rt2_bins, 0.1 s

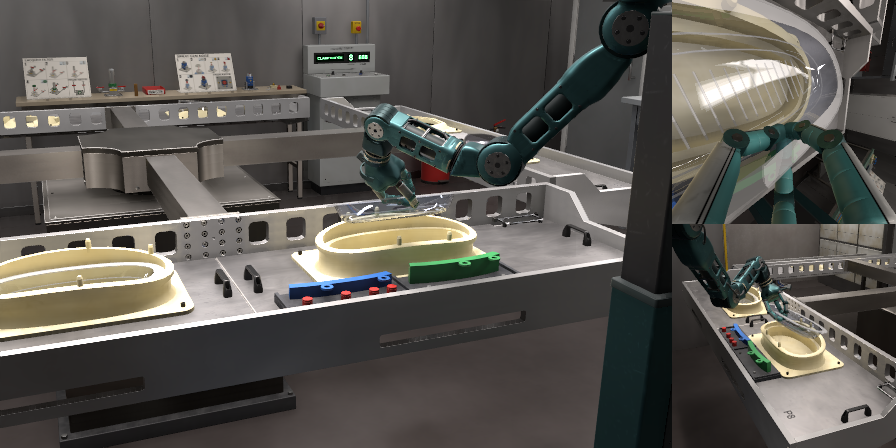R 485 237 1068, 18 -68 -71, -51 -68 52, 1, tips 0 -5 150, 6 3 152, -12 7 154. Base. Camera -1036 1012 1523, 89 -35 -29, -36 -93 0

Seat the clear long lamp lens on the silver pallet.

0 124 131 123 125 129 123 194 128 128 128 128 128 128 128 128 128 128 128 128
